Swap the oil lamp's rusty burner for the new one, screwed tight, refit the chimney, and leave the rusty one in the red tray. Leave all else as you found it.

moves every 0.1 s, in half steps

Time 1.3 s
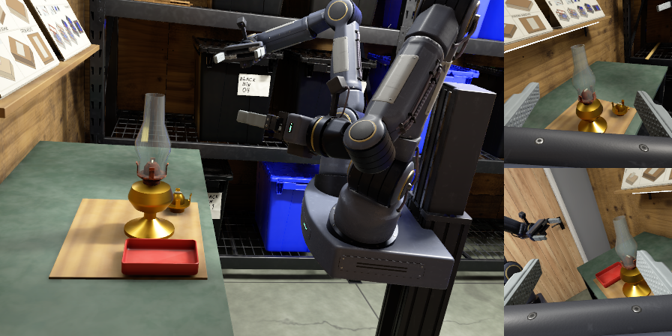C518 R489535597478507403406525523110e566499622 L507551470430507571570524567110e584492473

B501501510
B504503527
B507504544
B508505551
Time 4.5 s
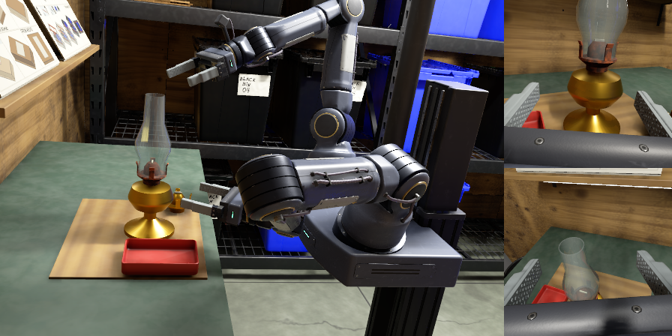C518 R458545534422539451447501585110e562495607 L472607509403496524524502597110e511569431

R498534467518510481500 L480510538501490486500e476532532
R503536456515510479500 L487506528500494490500e487530516
R503530458510508482500 L496502512
R506518471504504488500
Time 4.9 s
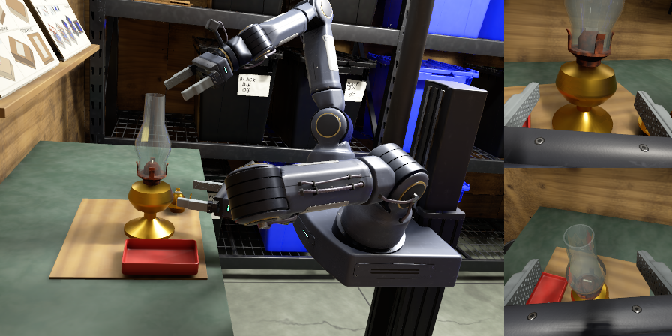C518 R457552526426554460453500588110e541501614 L469609515402504520520500598110e507574435

R506508487 L503496500500500500500
hold
R503498500500500500500
hold
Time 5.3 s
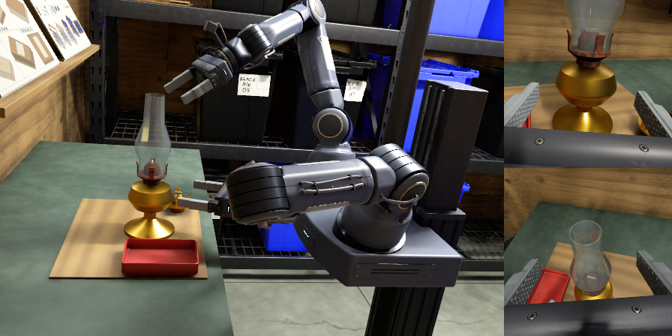C518 R457553524427556461453500588110e538502613 L469609515402504520520500598110e507574435

hold
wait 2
R504498501 L504498501
hold
hold
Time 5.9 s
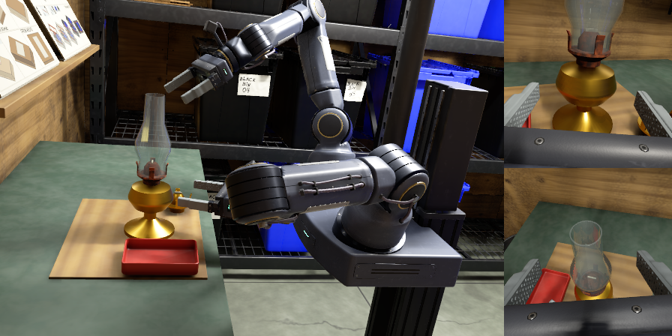C518 R458553524427556461453500588110e538502613 L470609515402504520520500598110e507574435

R503498500
hold
R501500498500500500494 L497498500
R491508492 L482498503
R477518487500500500482 L464500507
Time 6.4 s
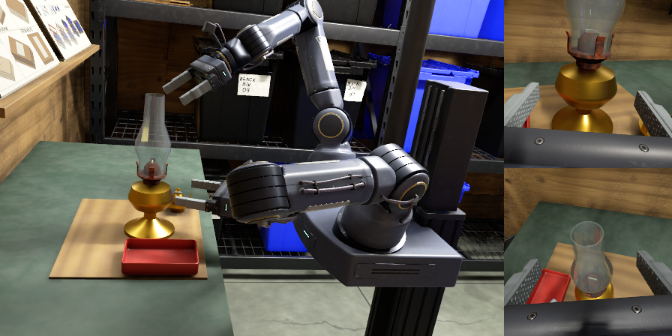C518 R457554523427556461453500588110e536502613 L468609515402504520520500598110e507573435

R464528481 L446502510
R458532476500500500476 L436500512
R459532474 L443498510
R464530478500500500493 L453500511
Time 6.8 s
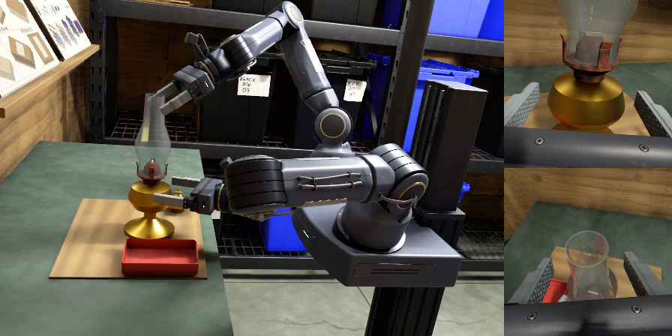C518 R448560519427556461453500588081e523508610 L455609517402504520520500598110e507571437

R470524483 L457500509e497504507
R477518487 L457500509e499514502
R488508493 L462500508e500520500
L469500506e500518500
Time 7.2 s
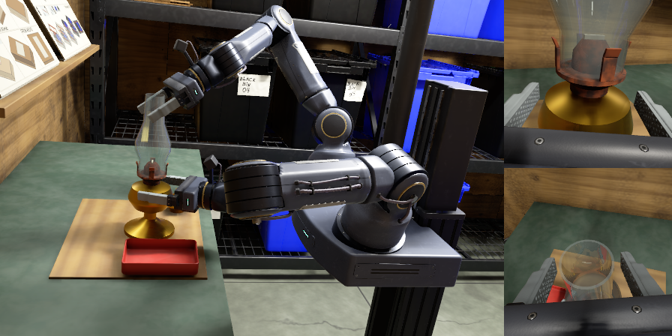C518 R442565516427556461453500588073e516511608 L445610519402504520520500598110e506573438

L483498505
hold
hold
R503498500499500502465 L503500500500500500460
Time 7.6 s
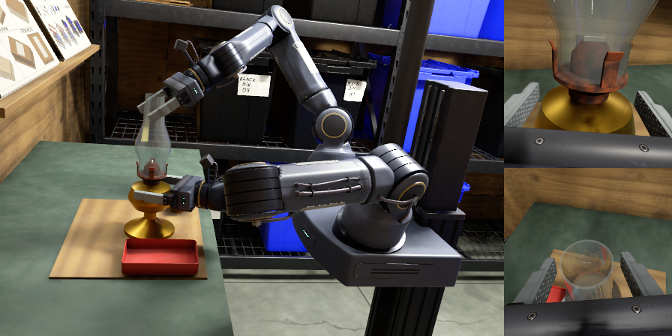C518 R442565516427556461453500588073e516511608 L444610520402504520520500598110e506574438

L501498498500500500460
L501498498500500500460
L503498500500500500460
L503498500500500500490
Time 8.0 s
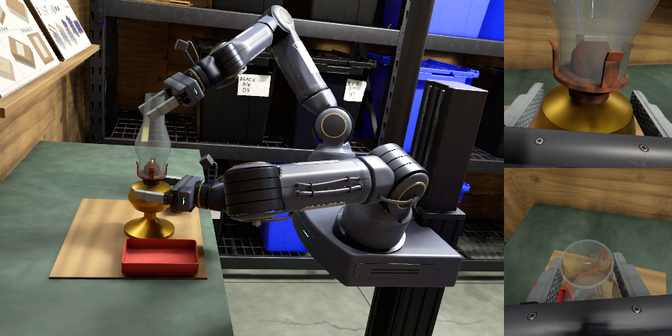C518 R443565516427556461453500588048e516511608 L444610520402504520520500598099e506574438

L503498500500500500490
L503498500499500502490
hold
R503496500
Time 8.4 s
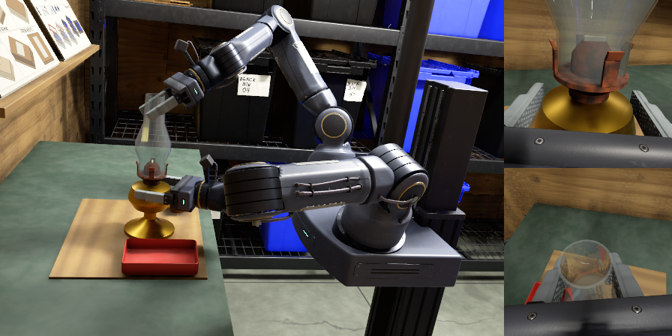C518 R443565516427556461453500588047e516511608 L444610520402503520520500598099e506574438

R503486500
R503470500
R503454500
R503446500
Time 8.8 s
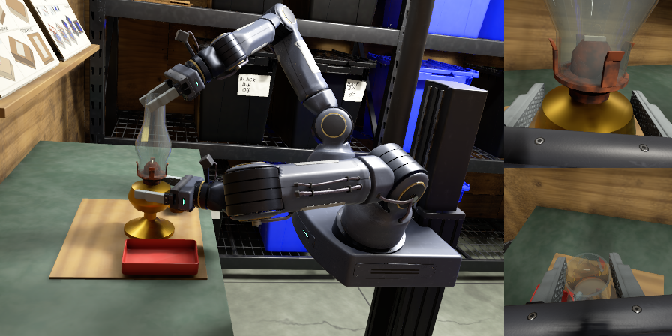C518 R443559516427556461453500588048e518510608 L444610520402503520520500598099e506574438

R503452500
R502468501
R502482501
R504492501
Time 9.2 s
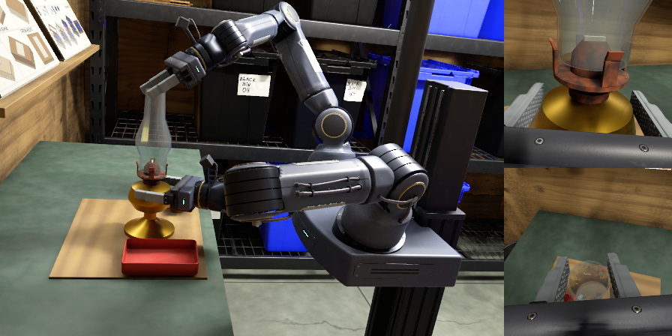C518 R443552516427556461453500588043e520509608 L444610520402503520520500598099e506574438

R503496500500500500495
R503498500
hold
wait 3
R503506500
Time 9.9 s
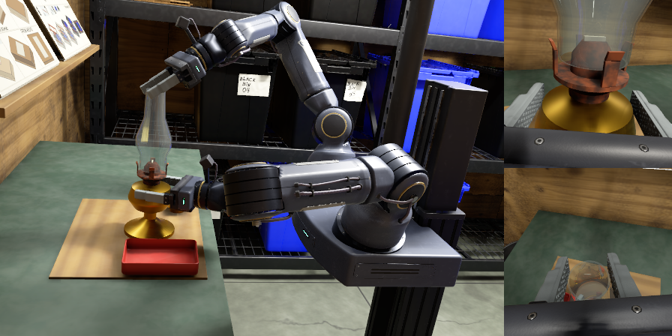C518 R443552516427556461453500588043e520509608 L444610520402503520520500598099e506574438

R503512500e489508501
R503516500
R502514501502500501531
hold
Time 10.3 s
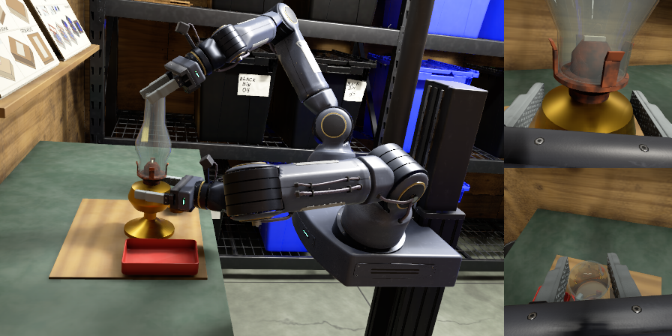C518 R442555516427556461453500588043e519509609 L444610520402503520520500598099e506574438

hold
hold
hold
hold
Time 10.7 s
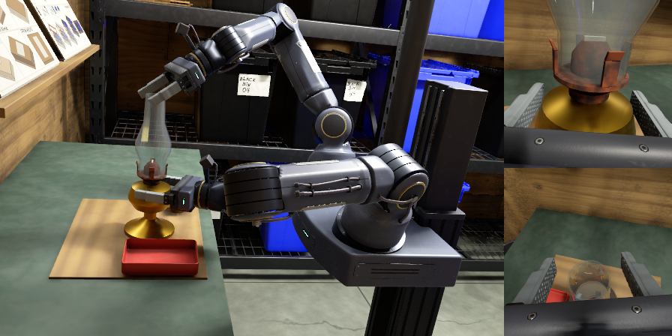C518 R442556516427556461453500588074e518510609 L444610520402503520520500598099e506574438

R503502500
R503516500
R503532500
R503540500
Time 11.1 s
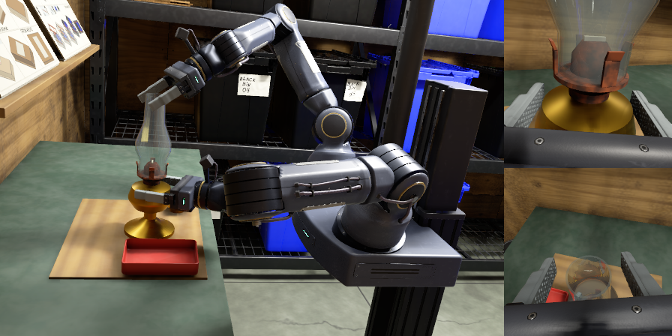C518 R443559516427556461453499588074e518510608 L444610520402503520520500598099e506574438

R503538500
R503522500
R503506500
hold
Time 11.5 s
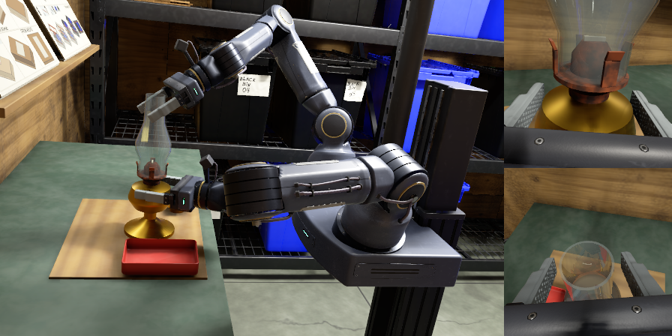C518 R443565516426556461453500588074e516511608 L444610520402503520520500598099e506574438

R504500501500500500463
hold
hold
hold
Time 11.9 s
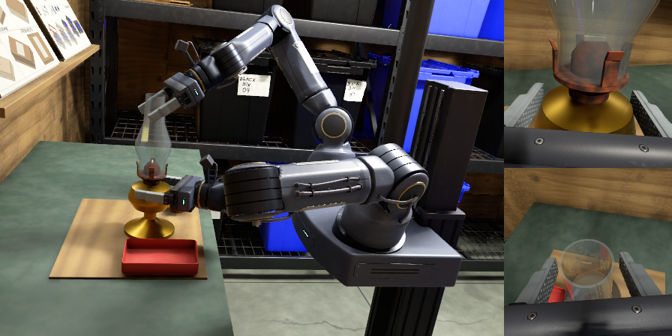C518 R443565516427556461453500588063e516511608 L444610520402503520520500598099e506574438

hold
hold
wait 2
R503496500
R501484498
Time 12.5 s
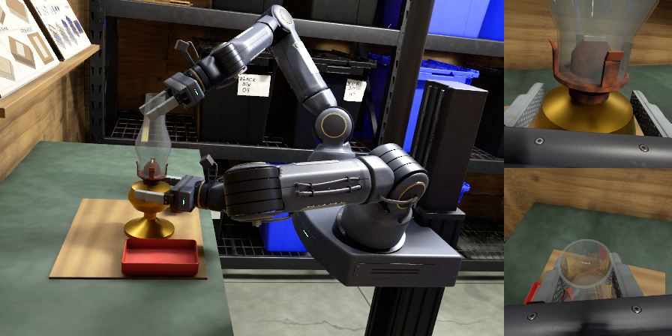C518 R443565516427556461453500588046e516511608 L444610520402503520520500598099e506574438

R501470498
R503456500
R503446503
R503450503
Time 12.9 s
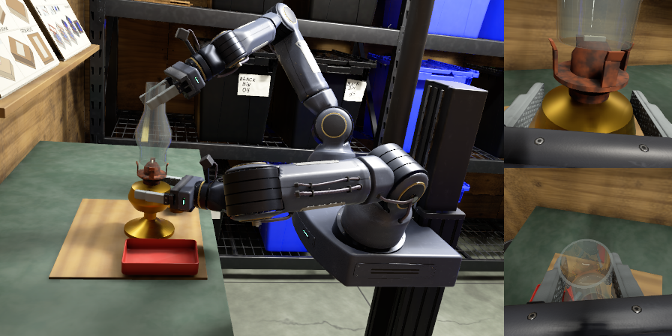C518 R443557516427556461453500588046e519509608 L444610520402503520520500598099e506574438

R502464501
R501480498
hold
R503498500
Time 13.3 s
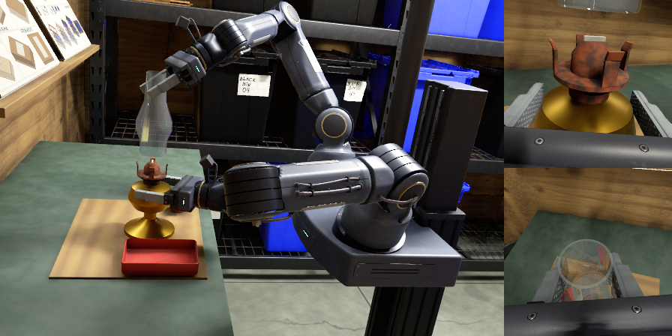C518 R443552516427556461453500588046e520508608 L444610520402503520520500598099e506574438

hold
R500498503
R487498513
R469496529
R444496547e484522523
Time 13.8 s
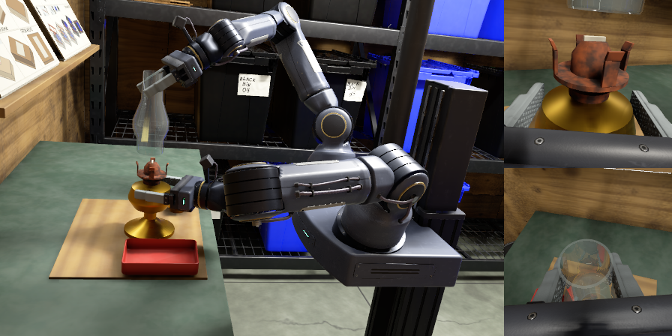C518 R439552519427556461453500588046e520509610 L444610520402503520520500598099e506574438

R428498560e477530528
R419502568500502500500e474534528
R419506568499504502500
R428534560500508500500
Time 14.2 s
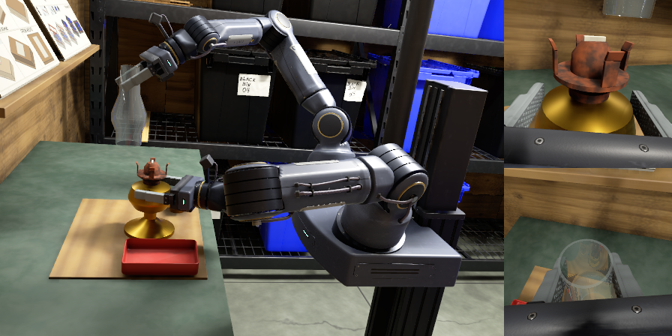C518 R422553532426556462454500589046e515516615 L444610520402503520520500598099e506574438

R441564550500514500500
R460588537500518500500
R476598527499520502500
R481604520500522500500e463530485
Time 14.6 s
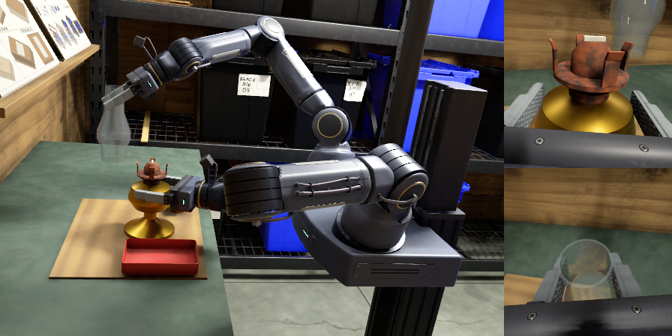C518 R413567540423556469463500593046e510520615 L444610520402503520520500598099e506574438

R483606517500522500500e453542488
R489604514500516500500e452550492
R494598511500510500500e457554496
R499580507500506500500
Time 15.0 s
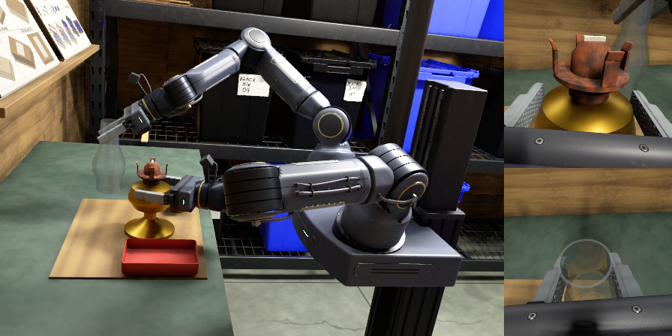C518 R409590544420556480476500597046e501530613 L444610520402503520520500598099e506574438

R502558501
R503538500
R503526500
R503514500
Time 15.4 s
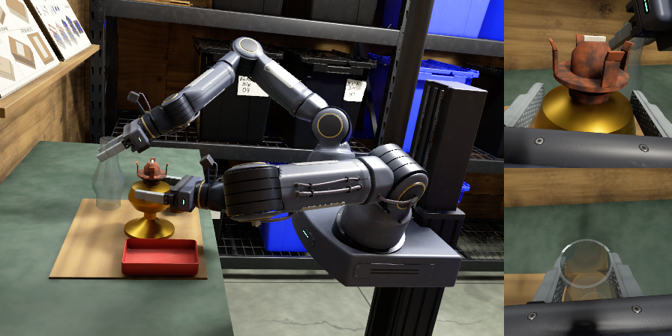C518 R409602544419556481478500597046e497536614 L444610520402503520520500598099e506574438

hold
hold
R503500500
R503504500
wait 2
R502504501500500500527
hold
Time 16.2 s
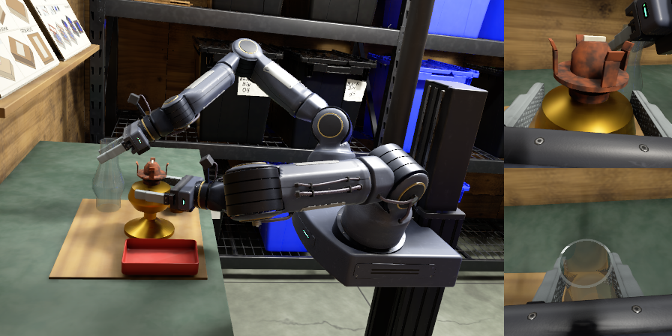C518 R409603544419555481478500597046e496537614 L444610520402503520520500598099e506574438

hold
hold
hold
hold
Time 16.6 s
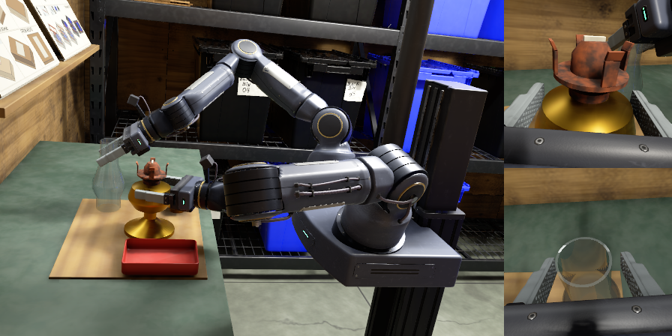C518 R409604544419556481478500597073e496537614 L444610520402503520520500598099e506574438

R504494498
R513480500
R525462505
R541438510
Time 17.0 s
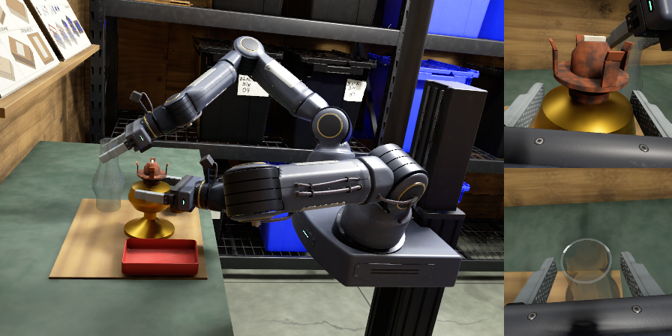C518 R410601544419556481477500597073e499534615 L444610520402503520520500598099e506574438

R551424510500502497500
R550434499502510488500
R544448487502518478500
R538470479501522473500
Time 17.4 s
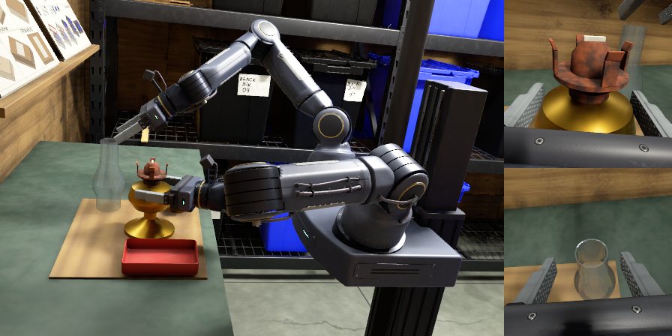C518 R421587545422562487484501599073e507521613 L444610520402503520520500598099e506574438

R533484475500522472500
R530488476501524470500
R530488476501524470500 L503498500500500500500
R531488474500524469500
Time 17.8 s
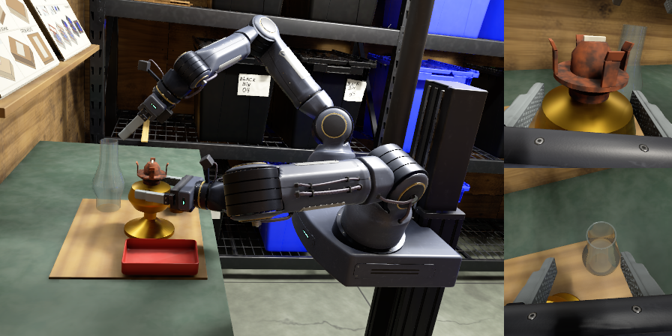C518 R426584541434575498499502600073e505519605 L444610520402503520520500598099e506574438

R533490472498524470500
R533492472498524470500
R531496474497524472495
R533500472494524472500
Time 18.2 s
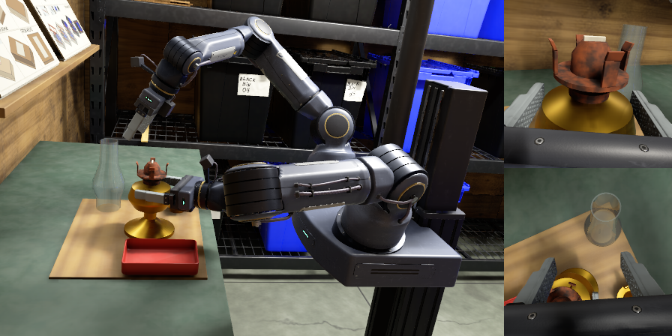C518 R433582534455589507519502598073e501521596 L444610520402503520520500598099e506574438

R532506470493524474491
R532510470492524475500
R532510470490526474487e474526471
R532510470489526473500
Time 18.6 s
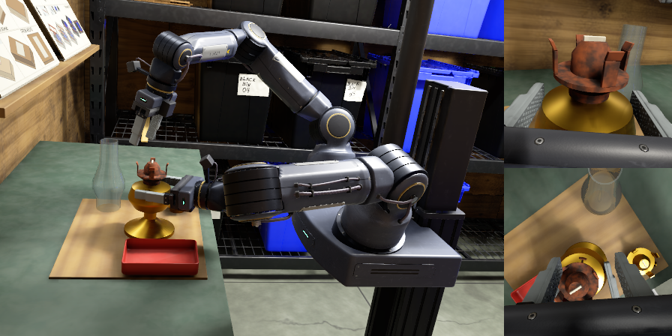C518 R440584528474596508537502593060e497524590 L444610520402503520520500598099e506574438

R532512470489524473495
R532512470489524476500
R530510470491522477500
R525508476492518481500
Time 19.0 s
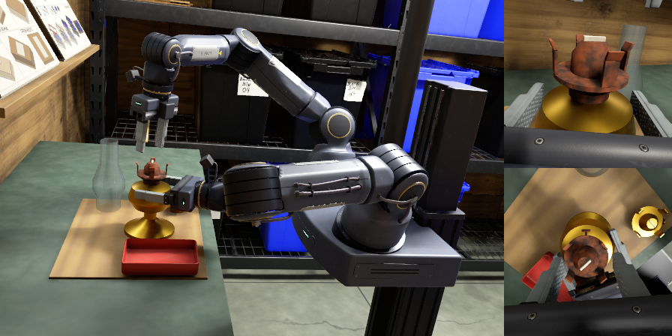C518 R446587521494600503553501585055e493529585 L444610520402503520520500598099e506574438

R518504484493520487500
R511502493495550493500
R504500498498584499503
R503498500500602500500
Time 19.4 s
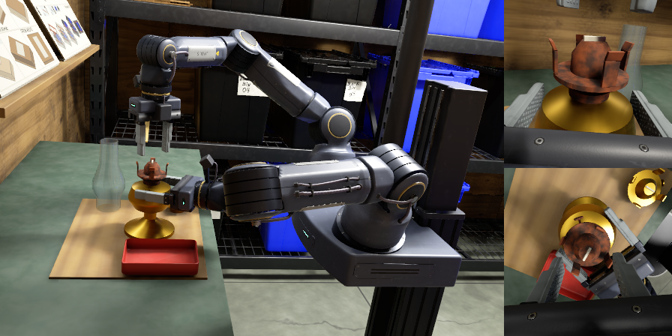C518 R448588519500600500574500567055e493529583 L444610520402503520520500598099e506574438

R502498501500606500500
R502498501500606500500
R503498500500600500496
R503498500500576500500
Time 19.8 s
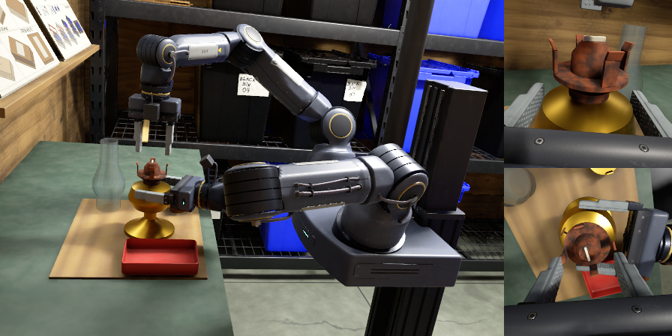C518 R448588519500600500599500488058e495525581 L444610520402503520520500598099e506574438

R502500501500548500500
R502498501500534500505
R502498501500532500514
R503498500500530500500
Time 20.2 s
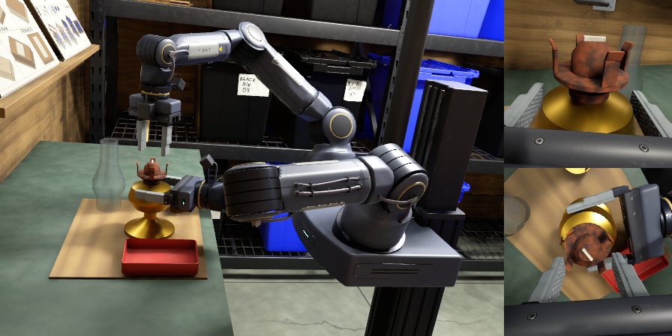C518 R448588519500600500592500461053e496524581 L444610520402503520520500598099e506574438

R503500500502530501500e516480480
R503498500502526501500e529466467
R503496500499514502488
hold
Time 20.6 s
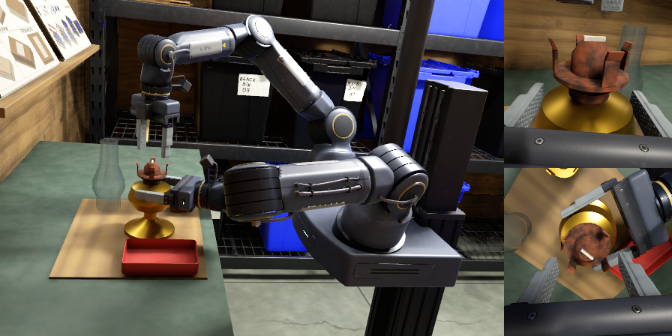C518 R448588519500600500582500443068e500519577 L444610520402503520520500598099e506574438

R500500503500500500500
hold
hold
hold
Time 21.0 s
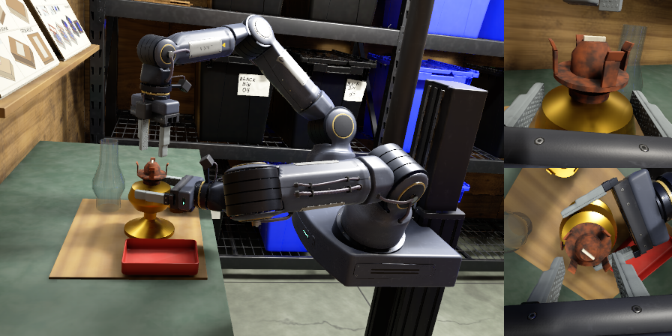C518 R448588519500600500582500443054e500519577 L444610520402503520520500598099e506574438

R504512501e501500493
R503528500500502500500e500502490
R503542500e499504486
R503546500500504500500e497504485
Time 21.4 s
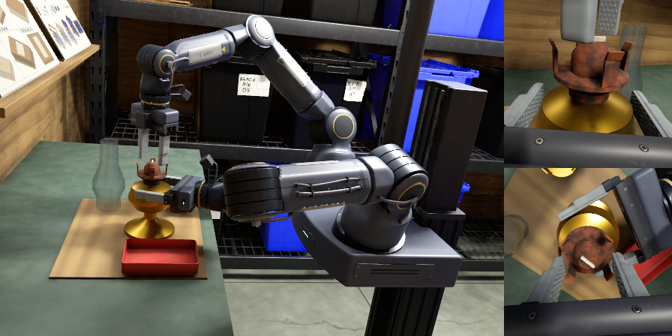C518 R448595519500600500581500442054e501519575 L444610520402503520520500598099e506574438

R503540500e497504487
R502528501e496506492
R502512501
hold
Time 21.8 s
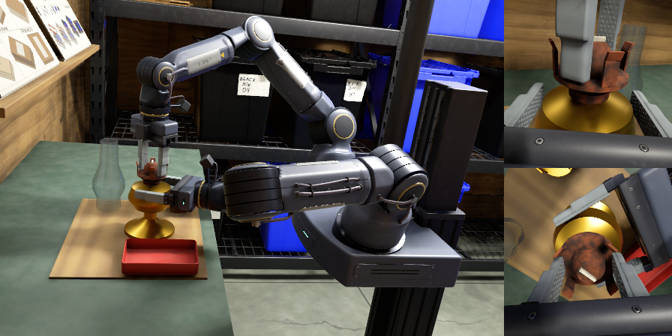C518 R448600519500600500581500441054e500520573 L444610520402503520520500598099e506574438

R503498500
R503498500500500500460
R503500500500500500460
R502500501500500500460
hold
R502498501500500500460
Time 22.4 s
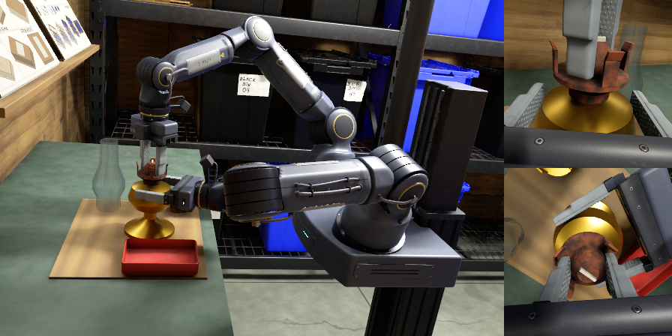C518 R448600519500600500581500441039e500520573 L444610520402503520520500598099e506574438

hold
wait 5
R503498500500454500500
R503498500500408500500
R503498500500388500500
